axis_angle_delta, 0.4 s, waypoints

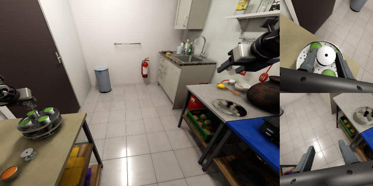R 469 -415 405, 69 -18 -71, -26 -97 0, 57. L 646 512 217, 65 28 -71, 39 -92 0, 43. Base. Camera 129 -12 541, 84 -12 -53, -14 -99 0

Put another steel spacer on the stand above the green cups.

right position: 0.0 0.0 0.0
left position: -0.1 0.0 -0.6; gripper: 3.3
base: 0.0 0.0 0.0
